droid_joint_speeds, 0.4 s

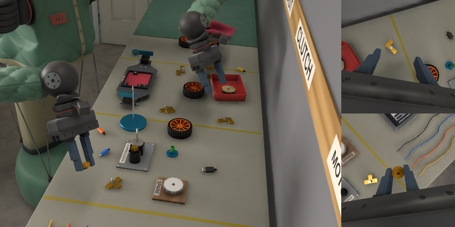R joints 83 68 -72 104 -117 82 -148, 842 -518 989, 52 -18 -84, -2 -98 20, 24. L joints 100 31 -96 103 -113 77 74, 863 25 976, 54 -2 -84, -4 -100 0, 73. Torso joints 536. Camera 1422 -959 1646, -49 65 -58, 78 62 4

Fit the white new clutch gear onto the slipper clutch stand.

[0.00, 0.00, 0.00, 0.01, -0.01, 0.00, 0.01, 0.82, -0.06, -0.38, 0.05, -0.33, 0.02, -0.12, -0.27, 0.33, 0.006]
